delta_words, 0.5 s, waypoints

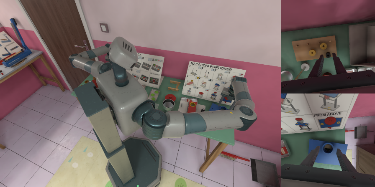R 598 928 690, 0 100 0, 81 0 -59, 69. L -348 931 1253, 0 100 0, 93 0 -36, 36. Base. Camera 987, -5 73 69, 100 7 0

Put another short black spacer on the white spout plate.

R right 0 L down 31 near 1 tipaway 0 B500500500
